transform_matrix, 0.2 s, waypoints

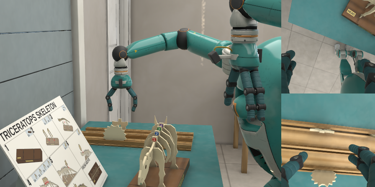R 485 -499 127, -2 1 -100, -98 20 2, 83, tips 0 -50 146, 12 49 147, -12 49 147. L 312 297 299, -1 -1 -100, 0 -100 1, 126, tips 0 75 145, 12 -74 147, -12 -74 147. Base. Camera 689 1082 485, -18 -97 -18, -98 18 0
right matrix: -0.203 -0.979 -0.020 0.485 -0.979 0.203 0.007 -0.499 -0.002 0.021 -1.000 0.127; gripper: 0.083; thumb: 0.000 -0.050 0.146; index: 0.012 0.049 0.147; middle: -0.012 0.049 0.147
left matrix: 1.000 0.001 -0.006 0.312 0.001 -1.000 -0.009 0.297 -0.006 0.009 -1.000 0.299; gripper: 0.126; thumb: 0.000 0.075 0.145; index: 0.012 -0.074 0.147; middle: -0.012 -0.074 0.147
base: 0.000 0.000 0.000

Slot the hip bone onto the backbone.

right matrix: -0.229 -0.973 -0.020 0.490 -0.973 0.229 0.007 -0.540 -0.002 0.021 -1.000 0.110; thumb: 0.000 -0.051 0.145; index: 0.012 0.050 0.147
left matrix: 1.000 0.001 -0.007 0.312 0.001 -1.000 -0.008 0.297 -0.007 0.008 -1.000 0.299
